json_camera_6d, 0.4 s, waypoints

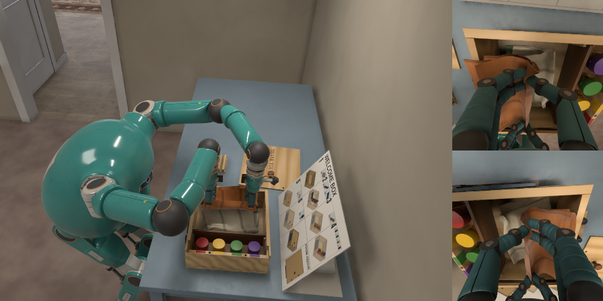R -58 181 1309, -1 79 62, 6 -62 78, 0, tips 0 -6 143, 12 7 145, -12 7 145. L 86 188 1305, -7 77 63, -6 63 -77, 0, tips 0 7 142, 12 -9 144, -12 -8 144. Base. Camera 1090, 4 -77 -63
{"right": {"position": [-0.058, 0.181, 1.309], "rotation": [-0.998, -0.047, 0.040, 0.060, -0.617, 0.784], "gripper": 0.000, "thumb": [0.000, -0.006, 0.143], "index": [0.012, 0.007, 0.145], "middle": [-0.012, 0.007, 0.145]}, "left": {"position": [0.086, 0.188, 1.305], "rotation": [0.996, 0.089, -0.005, -0.060, 0.631, -0.773], "gripper": 0.000, "thumb": [0.000, 0.007, 0.142], "index": [0.012, -0.009, 0.144], "middle": [-0.012, -0.008, 0.144]}, "base": [0.000, 0.000, 0.000]}

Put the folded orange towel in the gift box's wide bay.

{"right": {"position": [-0.061, 0.213, 1.302], "rotation": [-0.998, -0.048, 0.039, 0.060, -0.616, 0.786], "gripper": 0.000, "thumb": [0.000, 0.009, 0.135], "index": [0.012, -0.006, 0.139], "middle": [-0.012, -0.005, 0.139]}, "left": {"position": [0.083, 0.221, 1.299], "rotation": [0.996, 0.088, -0.006, -0.061, 0.631, -0.773], "gripper": 0.000, "thumb": [0.000, -0.006, 0.135], "index": [0.012, 0.003, 0.139], "middle": [-0.012, 0.003, 0.139]}, "base": [0.000, 0.000, 0.000]}
